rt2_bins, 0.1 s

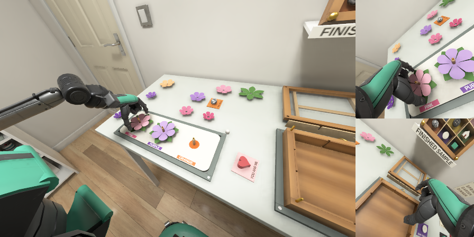R 481 -216 970, 0 0 -100, 100 -1 0, 57, tips 15 -2 124, 15 96 125, 6 43 74, -10 40 66, -22 39 59. L 393 394 860, 1 0 -100, -100 -2 -1, 57, tips 15 2 124, 15 -96 125, 6 -43 74, -9 -40 66, -21 -39 59. Base. Head 31 30. Camera 202 47 1163, 57 45 -69, 50 -86 -15

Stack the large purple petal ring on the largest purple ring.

0 128 128 128 128 128 128 103 128 128 128 128 128 128 128 128 128 128 128 128 128 128 128 136 124 135 128 128 121 104 128 128 128 128 128 128 128 128 128 128 128 128 128 128 128 128 128 128 128 128
